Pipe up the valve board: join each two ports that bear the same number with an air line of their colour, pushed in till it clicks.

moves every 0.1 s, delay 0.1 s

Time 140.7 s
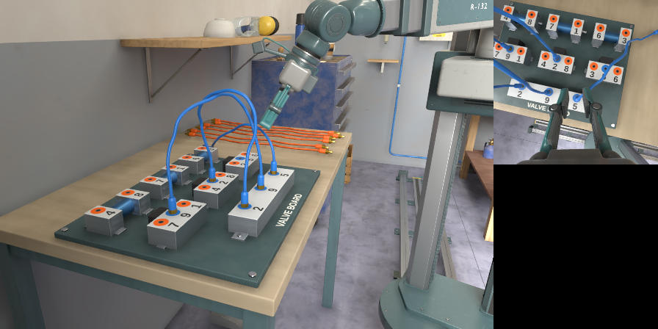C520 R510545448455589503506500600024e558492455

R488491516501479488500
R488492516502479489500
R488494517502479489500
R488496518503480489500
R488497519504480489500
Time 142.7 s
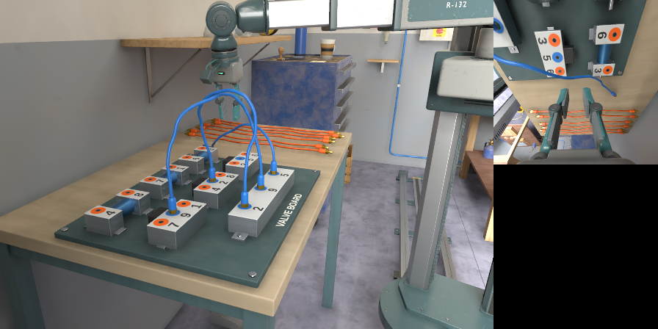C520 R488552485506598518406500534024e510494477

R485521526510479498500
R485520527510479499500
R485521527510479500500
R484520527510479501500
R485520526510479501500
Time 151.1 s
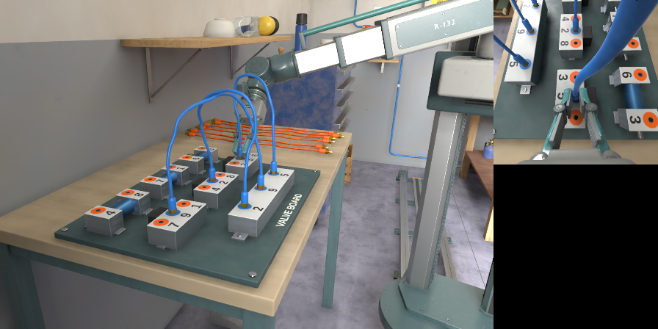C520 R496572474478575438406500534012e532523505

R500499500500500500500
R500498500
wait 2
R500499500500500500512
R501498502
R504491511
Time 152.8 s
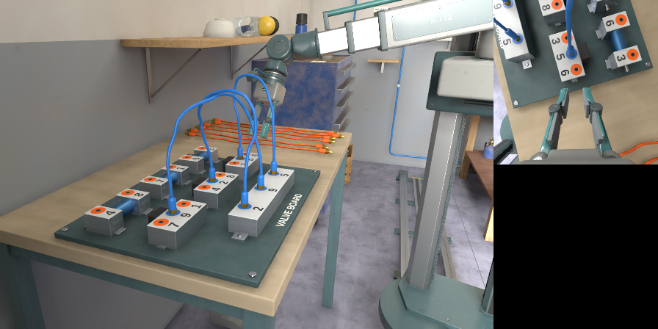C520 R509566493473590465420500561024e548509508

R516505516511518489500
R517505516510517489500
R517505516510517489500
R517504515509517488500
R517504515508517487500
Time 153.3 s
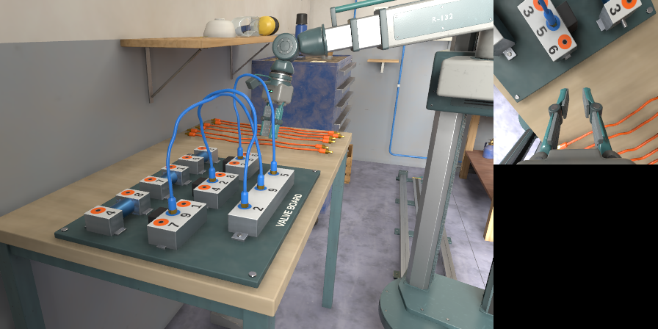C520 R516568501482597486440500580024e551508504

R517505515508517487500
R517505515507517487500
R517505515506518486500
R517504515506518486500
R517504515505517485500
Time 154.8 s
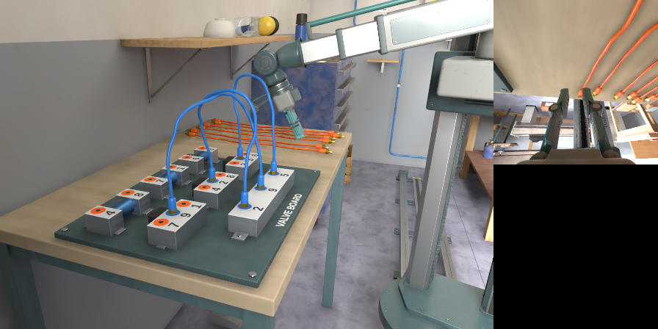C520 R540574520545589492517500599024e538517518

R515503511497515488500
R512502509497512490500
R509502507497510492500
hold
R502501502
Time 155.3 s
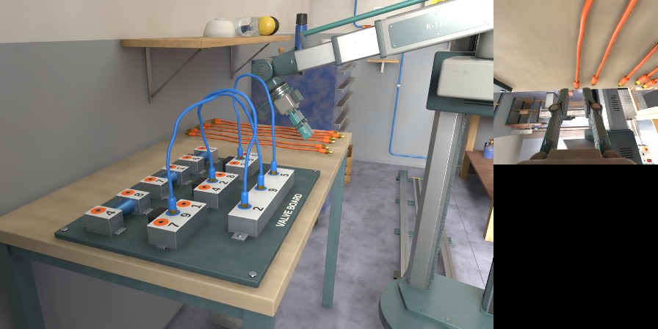C520 R546575524557579477538500592024e536523529

hold
hold
R511507495499501497500
R522514491498502495500
R526519490497502494500
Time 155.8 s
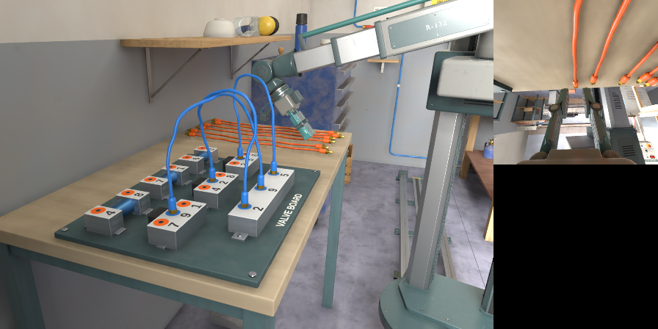C520 R549576524559577474541500591024e538527530

R522519491498501494500
R515518494498501495500
R510515496
R505509498499500498500
R502504499
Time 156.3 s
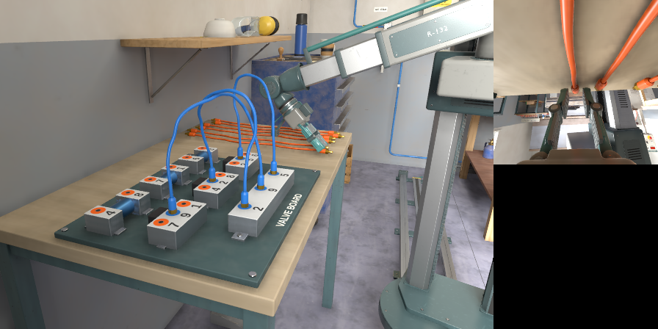C520 R556584521564571470542500591024e542534529

hold
hold
R500500500500500500476
hold
hold
hold
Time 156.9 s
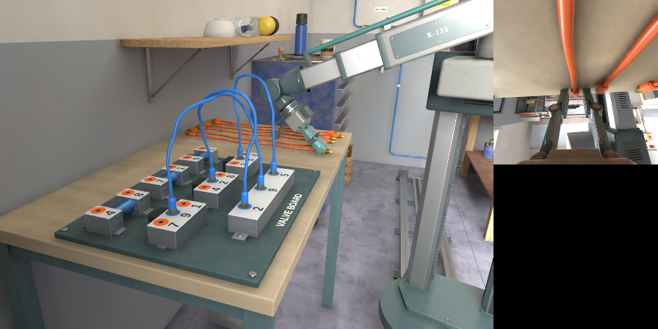C520 R557585520564570470542500591022e542535529

hold
hold
hold
hold
hold
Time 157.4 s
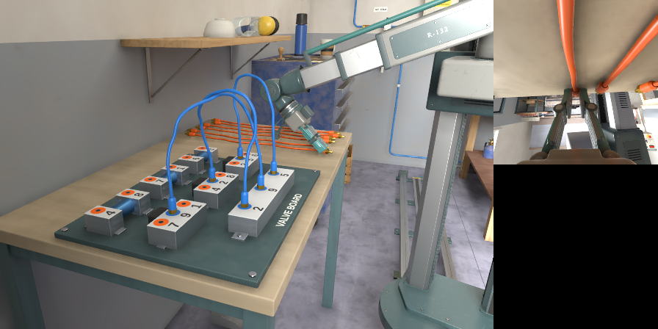C520 R557585520564570470542500591012e542535529

hold
R501486497501501504500
R501471493503501507500
R496455487506502512500
R487447483507503514500
R477444479507504516500
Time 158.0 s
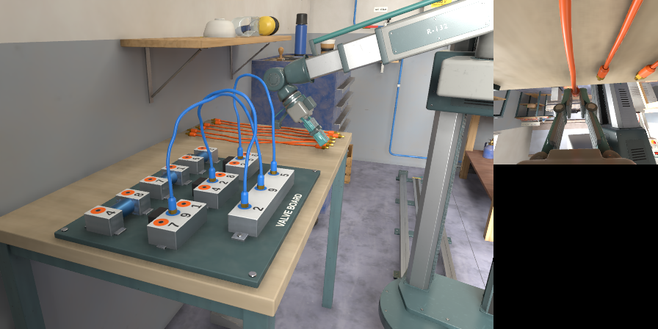C520 R557576518558576472543500590012e546525526

R471446477507505515500
R465448476508506515500
R461451475508506515500
R458454475508507515500
R455457474508507515500
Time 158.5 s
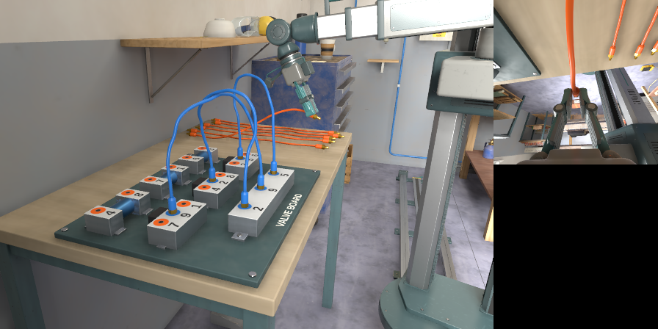C520 R543552509537591480550499587012e547498514

R451462473509509515500
R447467472509510514500
R444474471509512513500
R441480471509513513500
R440488471510515512500
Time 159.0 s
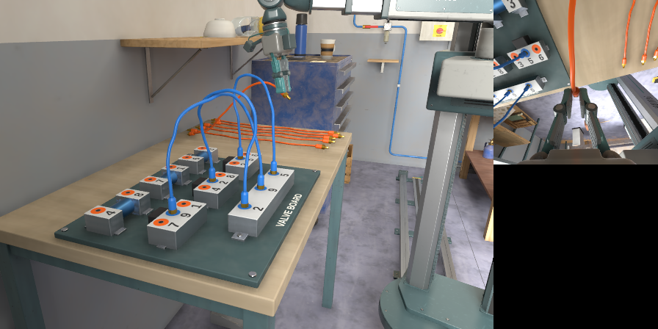C520 R519534495512599491563499577012e535479496

R439494472510516511500
R439502472510517510500
R439508473509518509500
R440513473509518508500
R441515472509517507500
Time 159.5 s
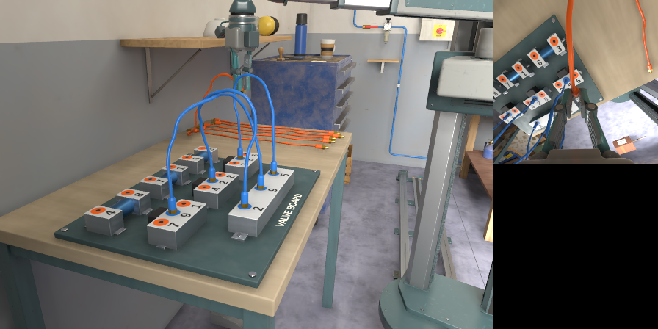C520 R494533484498600505579499561012e520478482

R443516468510516507500
R446517464511514506500
R449517460511512506500
R453517457511510506500
R457517453512507506500
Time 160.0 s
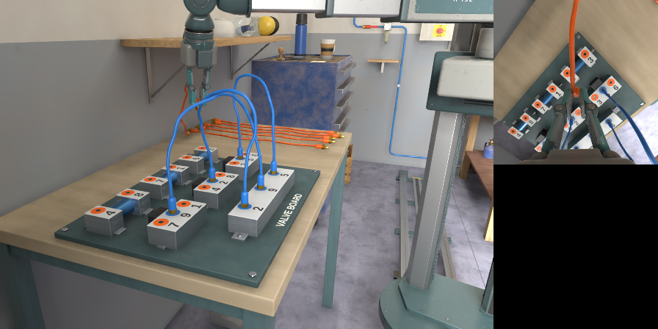C520 R468541470491597522592499540012e498485461

R460517450512505505500
R463516447512503505500
R467516445512501505500
R470515443513499505500
R473515442513498505500
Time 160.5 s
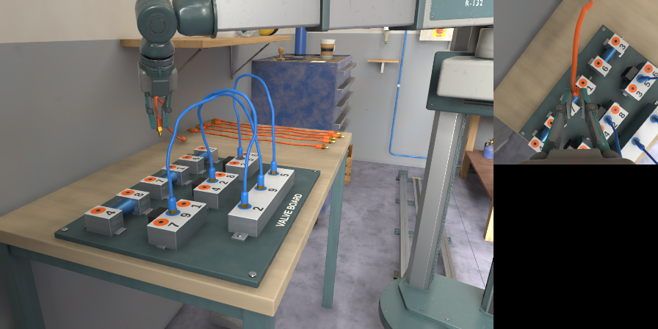C520 R450548447486590540595500532012e482495432

R476516440512497505500
R477516440511496505500
R479517439511496504500
R481518440511496504500
R484520442510497504500
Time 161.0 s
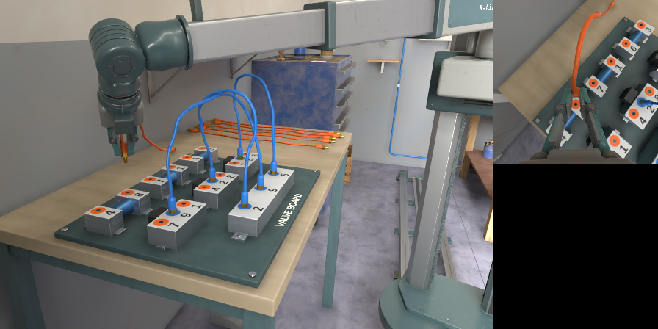C520 R438555421478580556593500536012e473507399

R489520447508497504500
R494520458506498503500
R499517469
R501511483
R501505492
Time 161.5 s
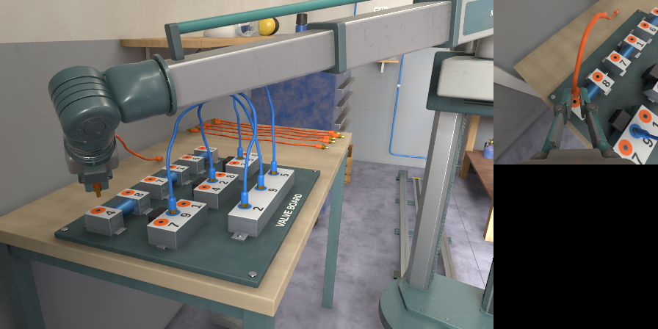C520 R433564399472571564592500540012e471520375

hold
hold
hold
hold
R500505500501500500500
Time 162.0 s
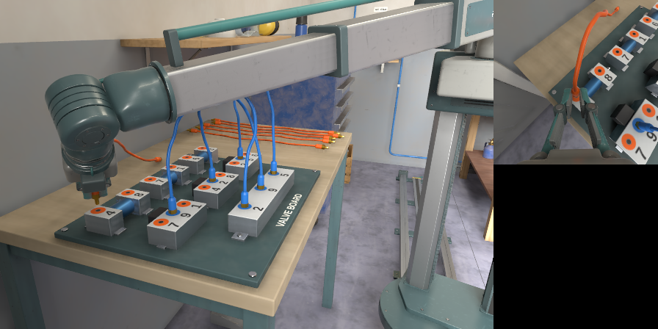C520 R434566397472572564592500540012e471521373

R500509500
R500511500
R500508500
R500506500
R500506500
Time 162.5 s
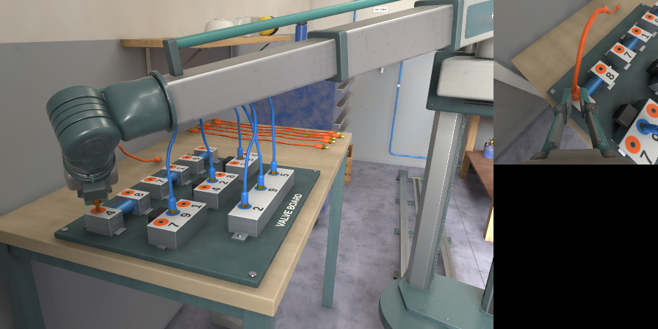C520 R434569397472571565592500540012e471524373

R500508500499500500500
R500509501
R500511501498500499500
R500512501498500498500
R500515501
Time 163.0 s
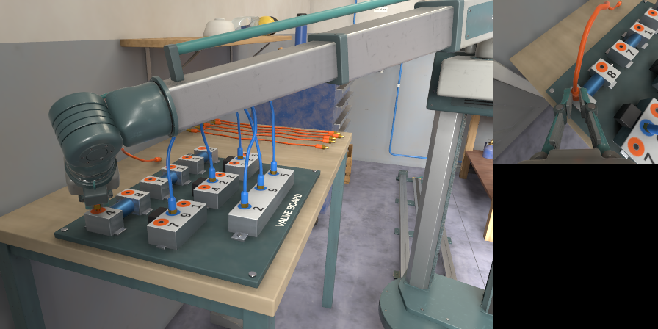C520 R434571397472571564592500540012e471526373

R500517501498500498500
R500519501
R500519501498501498500
hold
R500518501
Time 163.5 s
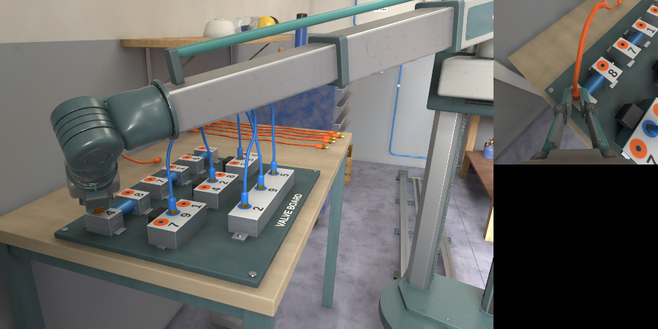C520 R434572397471571564592501540012e470527373

R500512501498500498500
R500506500499500499500
R500501500500500499500
R499497500
hold
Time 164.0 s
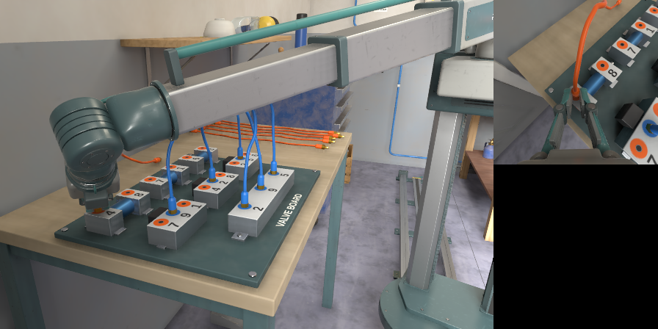C520 R434572397472571564592500540012e471527373

hold
R500497500501500501512
R501496498
R504487491
R507477484499499500500
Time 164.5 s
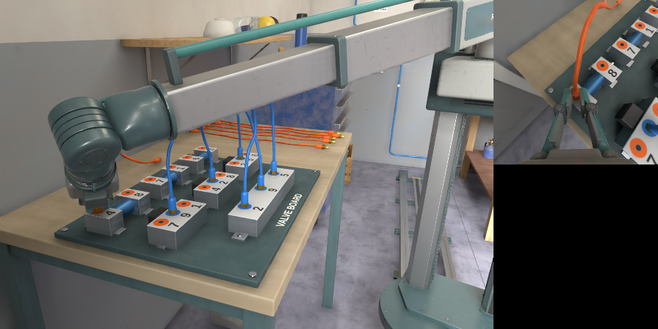C520 R434572397472571565592500540015e471526373

R508474488496493498500
R507474498493487496500
R506478508491482494500
R504481512490480494500
R503483513490480493500
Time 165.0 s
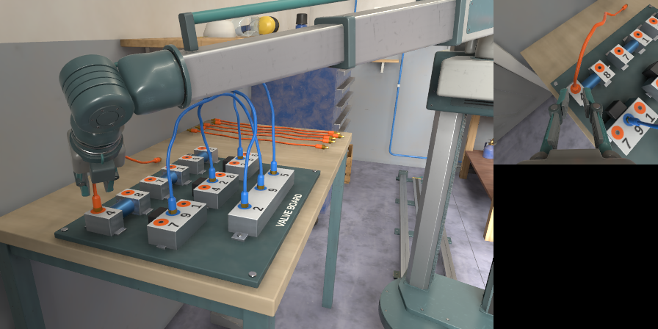C520 R436561394467576556586500551025e476514375

R503483514491480493500
R503483514491480492500
R503483514492480491500
R503484514493480491500
R503484515493480490500
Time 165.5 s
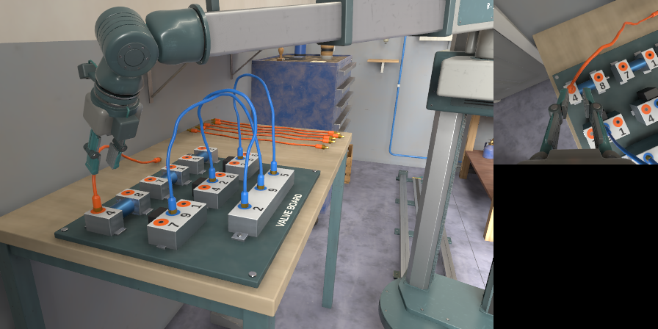C520 R438553400463587532566500575025e481502393

R503486516494480490500
R502489517494480490500
R501492518495480490500
R501494520496480489500
R501496521497480489500
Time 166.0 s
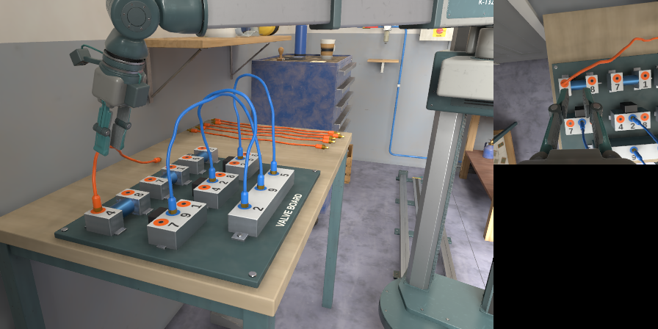C520 R439547407470594513539500592025e479493410

R500498522497480489500
R500500523498480489500
R499502524499479489500
R499504524500479489500
R498505526500479490500
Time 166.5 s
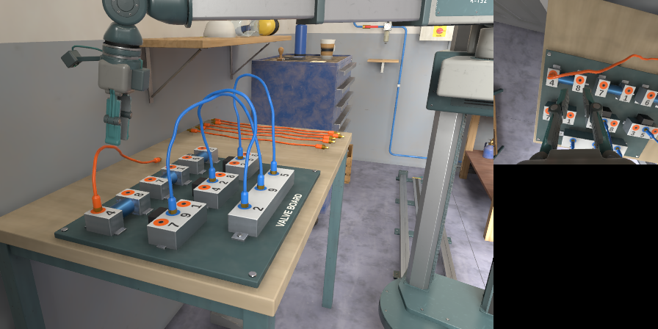C520 R439547417484599502508500600025e472490424

R498506526501480490500
R498507528501480490500
R498508528502479490500
R498509528503479490500
R497511529504479490500
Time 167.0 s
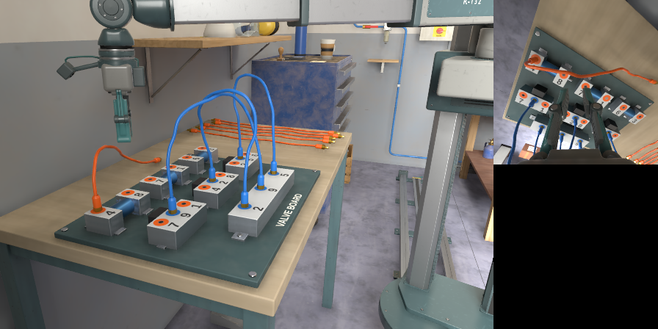C520 R439549430500600500476500597025e463492436

R497512529504479490500
R496513531505479491500
R496513531505479492500
R496513531506479492500
R496514531506480492500
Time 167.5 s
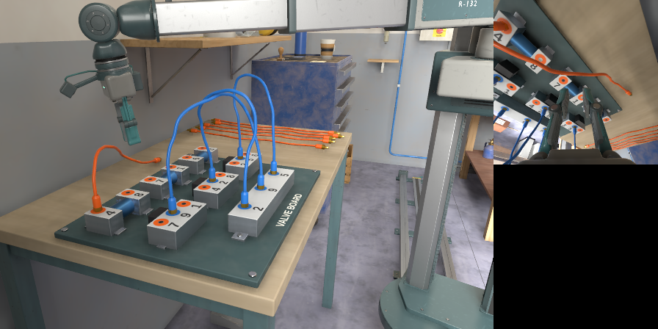C520 R437555443513599508446500584025e454497443

R495515532507480493500
R495515532507479493500
R495515531508479494500
R495514531508479494500
R495515532509479495500
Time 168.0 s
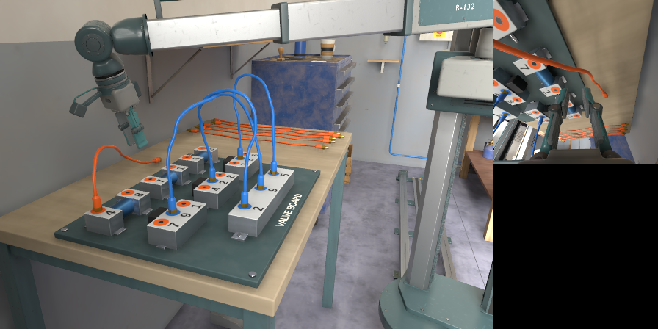C520 R435562459519595526420500560025e449506449

R495515532509479496500
R495514532509479496500
R495514531509479497500
R495514530509480497500
R495513528509482498500
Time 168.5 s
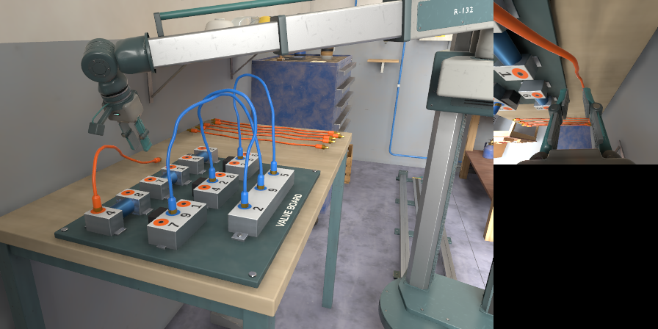C520 R433568472515589542406500533025e449514452

R496510523507485499500
R497507517505489499500
R498505509503493500500
R499502504
hold
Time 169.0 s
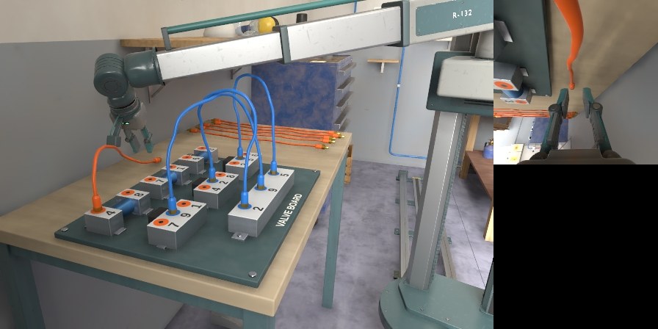C520 R432572481507584553401500512025e452520455

hold
R503506510500502500500
R507513520500503500500
R509520527499504500500
R509521527499504500500
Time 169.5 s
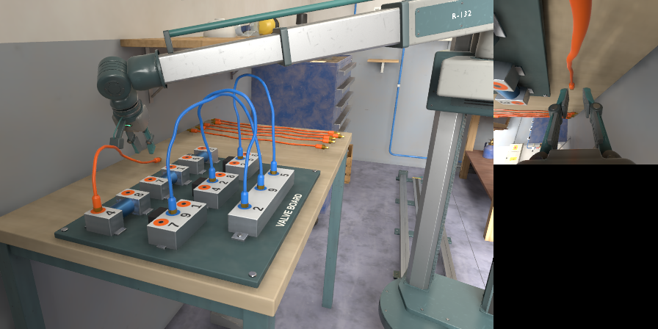C520 R433574484507584553401500513025e453522457

R508520523500504500500
R506518517500503500500
R504515512
R502512508
R501508504
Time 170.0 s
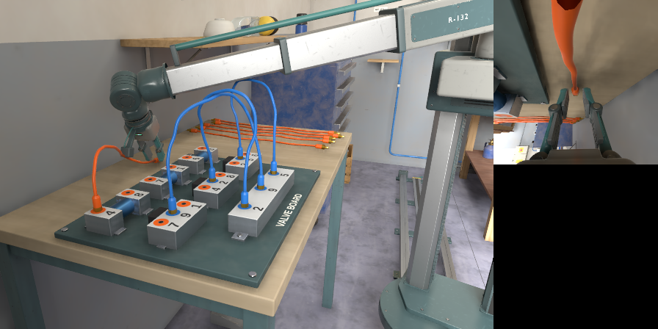C520 R436583494510585552402500518025e455529466

hold
hold
R500500500500500500476
hold
hold
hold
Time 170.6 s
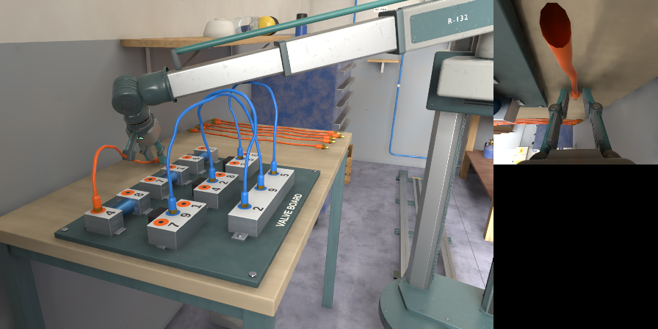C520 R436585495510585552402500518023e455531467

hold
hold
hold
hold
hold
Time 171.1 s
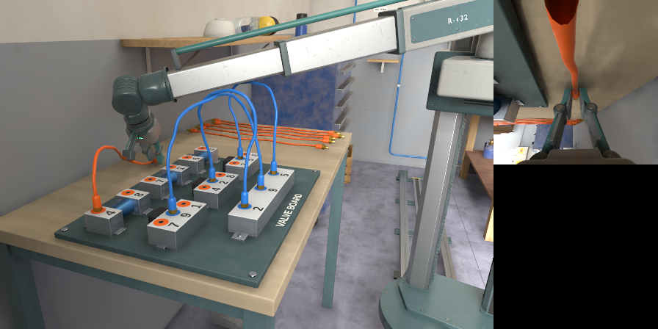C520 R436585495510585552402500518012e455531467

hold
R501487496496499501500
R502474491491497502500
R504465482486493502500
R507463475484489502500
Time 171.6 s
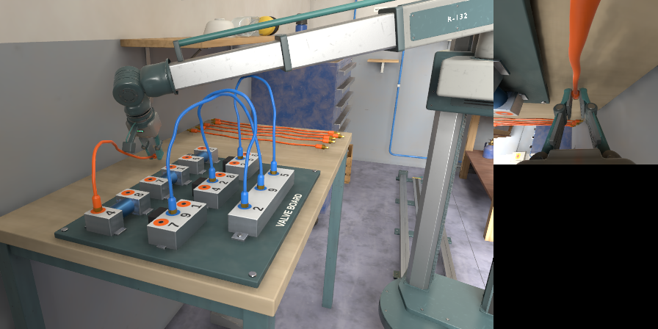C520 R437579493507588547401500516012e456527468

R509467470483485501500
R510471468484484500500
R510477467484483499500
R509481468484484499500
R509485470483484498500
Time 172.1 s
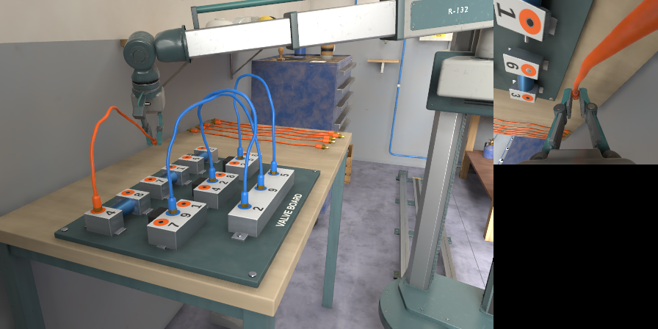C520 R441566479499597524400500493012e465509468

R509488472483485497500
R508492473483485496500
R508495474483485495500
R509498475483485495500
R510499476484485494500
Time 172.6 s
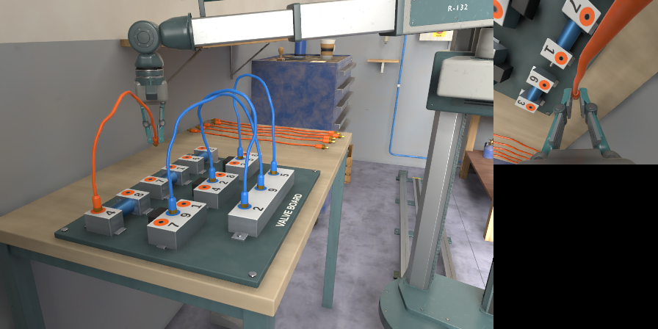C520 R444562467501600498405500469012e469503470

R512500475484485493500
R514499475484485492500
R516499474485485491500
R517499474485485491500
R519500473486485490500
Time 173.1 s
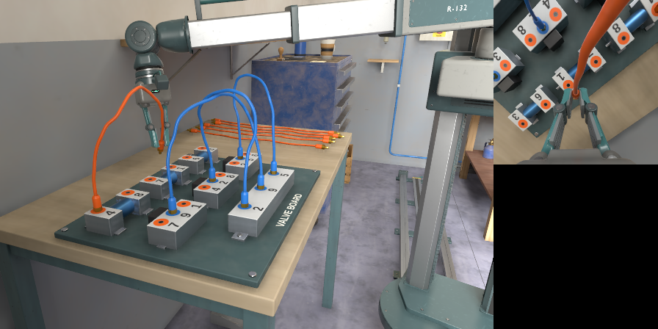C520 R451561454517595474416500446012e466505471

R520500473487484490500
R521499473487484489500
R522499472488484488500
R524501471488485488500
R527503469489485487500
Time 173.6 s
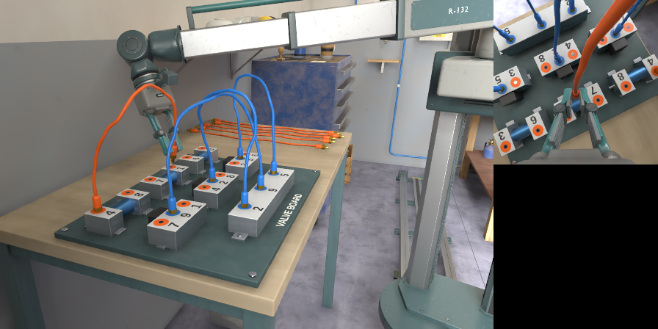C520 R459561443538585463430500428012e463509467

R531506469490485488500
R533508469492487489500
R531510473494491492500
R526510480497495495500
R516507488
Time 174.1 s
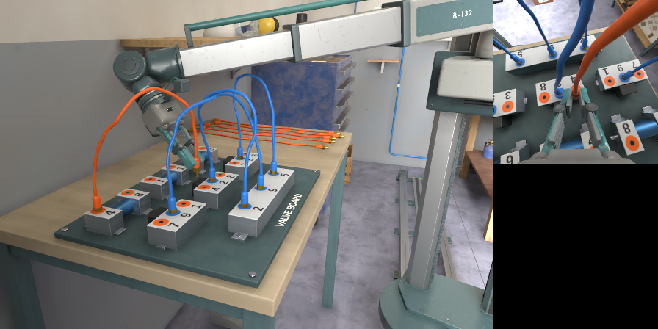C520 R473564429558572462445500416012e464518456

R507503495500499499500
hold
hold
hold
hold
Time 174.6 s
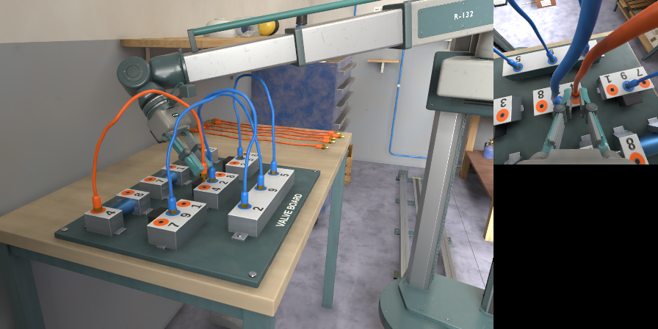C520 R476566427559571463446500416012e466521452

hold
R500504501
R501509501
R501510500
R500508500
R500507500
R500507500
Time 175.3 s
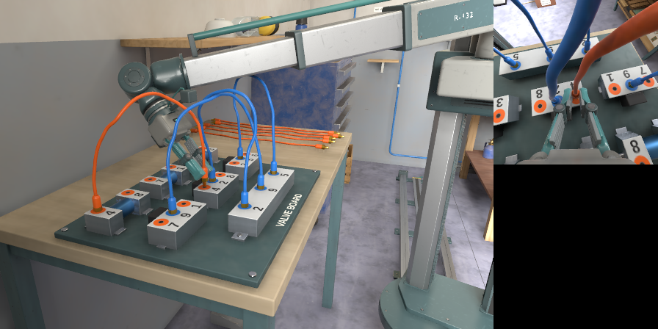C520 R476569427559571463446500416012e466523453

R500507500
R500509500501500501500
R501511500
R501512500
R501513500502500501500
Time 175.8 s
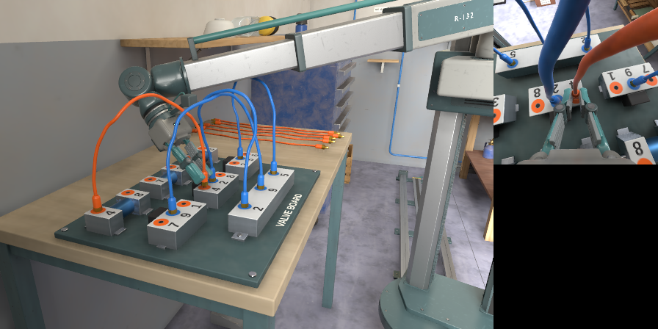C520 R476571427559571462446500416012e466525453

R501515499
R501518499
R501519499502500502500
R501518499
R501515499
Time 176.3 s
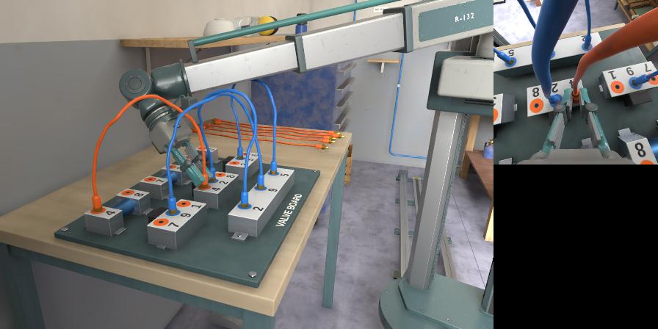C520 R476572427559572462446500416012e466527453

R501511500502500501500
R500506500501500500500
R500502500
R500498500501500500500
hold
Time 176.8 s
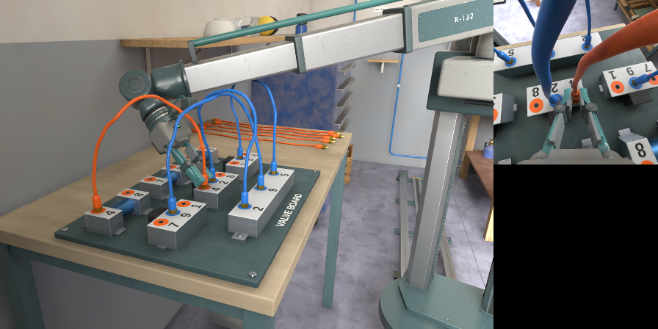C520 R476572427559571462447500416012e466526453

R500497500
R500497500500500500500
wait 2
R500498500500500500512
R498497501
R490490507
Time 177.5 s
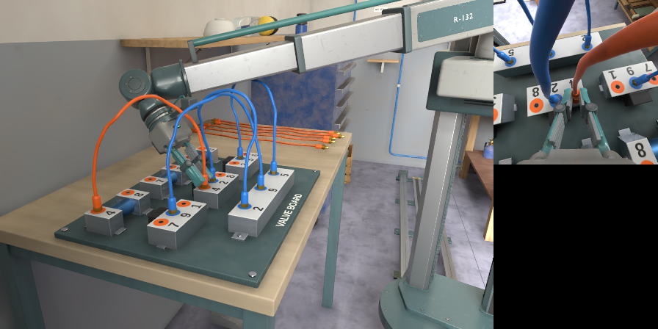C520 R476571427559572463447500415016e466526453

R480483514500501500500
R474476523502506503500
R474473529504511506500
R482476530507515509500
R490482529508517510500
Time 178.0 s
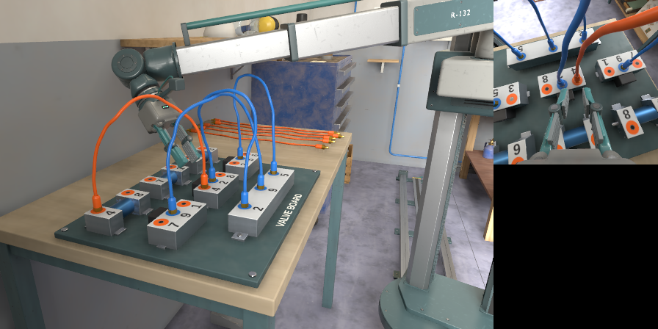C520 R467562436552575460439500420024e462517460

R496487525509518510500
R499489525509519509500
R501490524510519509500
R502491524510519508500
R502491524511519507500
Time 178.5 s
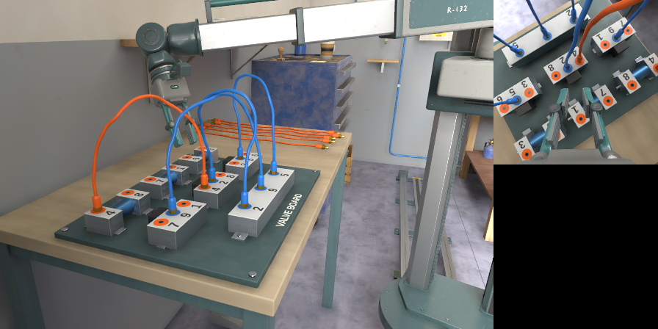C520 R466557448529587460419500441024e472505471

R502492524511519507500
R503493524511519506500
R504493523512519505500
R505493523512520504500
R505494524512520504500
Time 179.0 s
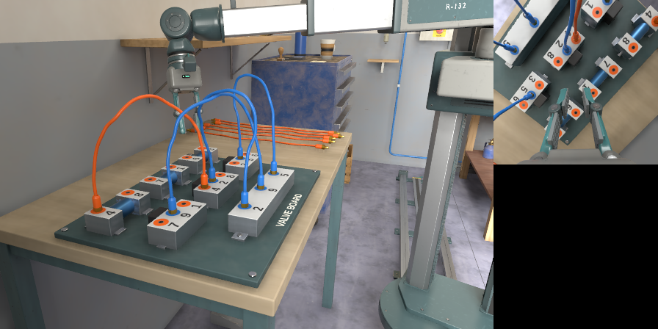C520 R467553458510595471405500467024e485498476

R507495524512519503500
R509496525512519502500
R511497524512520501500
R513499525512520501500
R515500525511520500500
